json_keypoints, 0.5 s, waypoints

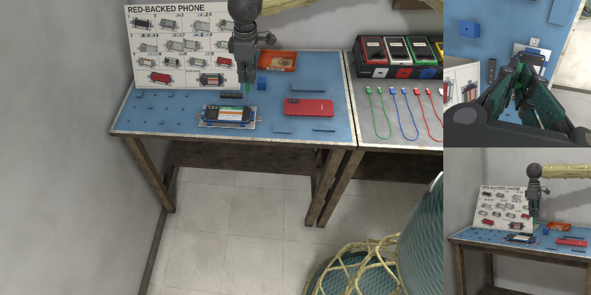R 753 -107 976, 0 -1 -100, -50 86 0, 6. Base. Camera 271 425 1585, 46 -37 -81, -72 -69 -9
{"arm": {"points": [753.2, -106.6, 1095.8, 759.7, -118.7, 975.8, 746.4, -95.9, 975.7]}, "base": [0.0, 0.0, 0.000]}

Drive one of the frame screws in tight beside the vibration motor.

{"arm": {"points": [744.5, -103.3, 1090.5, 751.2, -110.5, 970.5, 736.7, -96.8, 970.5]}}
